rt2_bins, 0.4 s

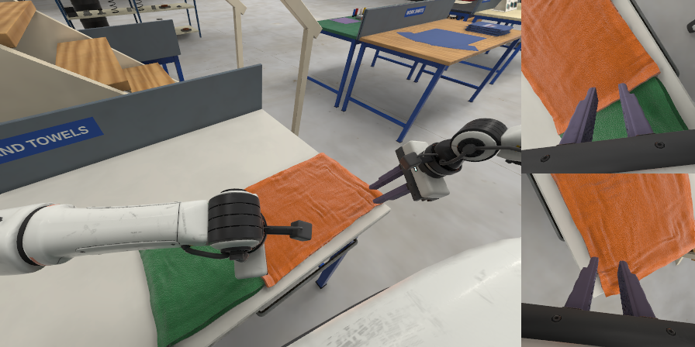R 351 -486 898, 35 6 -94, 88 -36 31, 31. L 350 -119 901, 27 -22 -94, -90 28 -33, 33. Base. Head -24 46. Camera 144 -33 1363, 64 -29 -72, -41 -91 0

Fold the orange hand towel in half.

0 131 154 141 133 146 79 186 156 126 139 147 127 91 183 128 128 128 128 128
